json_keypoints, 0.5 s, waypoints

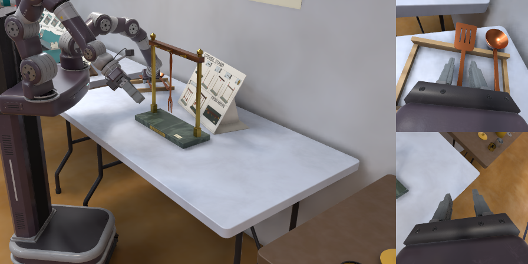R 462 -308 1071, 73 -23 -64, 7 -91 40, 48. L 297 695 792, -30 70 -65, 92 38 -1, 36. Base. Camera 776 -1724 1622, -7 90 -42, 100 9 3
{"right": {"points": [373.9, -281.0, 1148.0, 459.3, -277.1, 1057.1, 463.8, -339.7, 1084.4]}, "left": {"points": [332.4, 610.7, 869.7, 322.4, 705.5, 791.6, 270.7, 684.0, 792.2]}, "base": [0.0, 0.0, 0.000]}

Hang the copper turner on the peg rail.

{"right": {"points": [374.0, -281.1, 1147.8, 459.3, -277.3, 1056.9, 463.8, -339.9, 1084.2]}, "left": {"points": [331.3, 611.4, 867.1, 304.7, 699.3, 789.2, 286.2, 691.7, 789.4]}, "base": [0.1, 0.0, 0.000]}
